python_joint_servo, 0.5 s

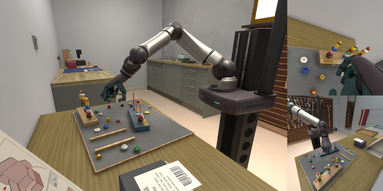R joints 44 53 68 94 -88 48 76, 648 -4 98, 3 10 -99, 95 -32 -1, 19, tips 17 23 106, 17 71 108, 6 43 74, -10 41 66, -22 39 60. Torso joints 659. Base. Camera 703 667 334, -27 -92 -30, -96 29 -2
arm.servo_j([0.772, 0.931, 1.190, 1.646, -1.541, 0.844, 1.324])
arm.gripper.move(0.019)
arm.move_thumb(0.017, 0.023, 0.106)
arm.move_index(0.017, 0.071, 0.108)
arm.move_middle(0.006, 0.043, 0.074)
arm.move_ring(-0.010, 0.041, 0.066)
arm.move_little(-0.022, 0.039, 0.060)
torso.move(0.659)
base.move(0.000, 0.000, 0.000)

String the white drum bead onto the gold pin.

arm.servo_j([0.624, 1.088, 0.994, 1.381, -1.648, 0.936, 1.573])
arm.move_thumb(0.017, 0.023, 0.107)
arm.move_ring(-0.010, 0.040, 0.065)
arm.move_little(-0.021, 0.039, 0.060)
torso.move(0.658)
